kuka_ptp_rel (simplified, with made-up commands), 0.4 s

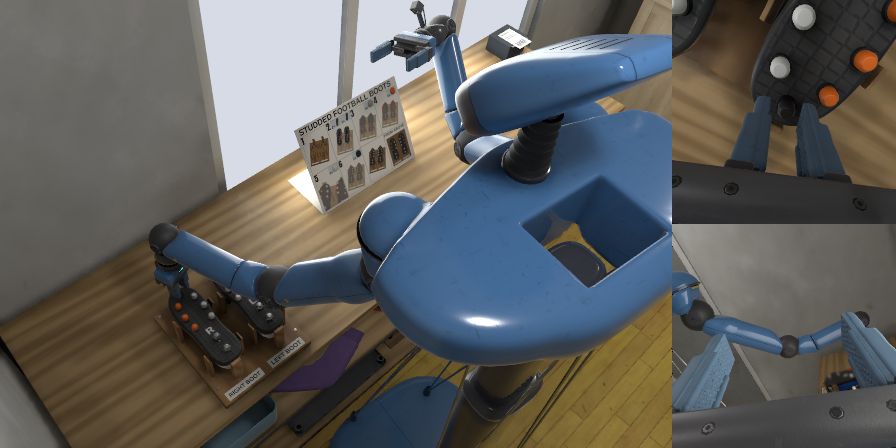R joints 17 47 80 117 -110 148, 565 -166 1445, -26 96 13, 93 29 -24, 94. L joints 27 37 54 0 -91 1, 584 471 948, 0 0 -100, -47 88 0, 25. Torso joints 809. Base. Camera -356 683 2388, 49 -38 -79, -57 -82 4

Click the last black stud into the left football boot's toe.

R: PTP_REL {A1 -0.01, A2 0.03, A3 -0.10, A4 -0.02, A5 -0.02, A6 -0.05}
L: PTP_REL {A1 -4.37, A2 -6.55, A3 14.83, A4 -0.01, A5 -8.13, A6 -2.38}
